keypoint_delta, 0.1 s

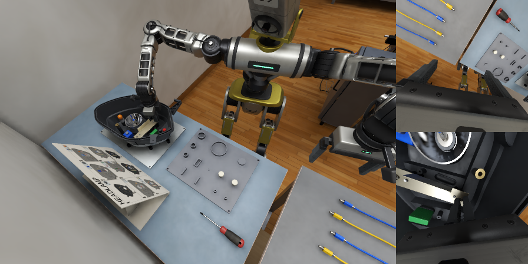R -271 745 610, 0 100 1, 6 -1 100, 8. L 339 470 206, 0 100 0, -95 0 32, 110. Base. Camera 836, -5 82 57, 100 7 0

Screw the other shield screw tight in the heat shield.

R499500502522500490481500511 L500500500 B500500500
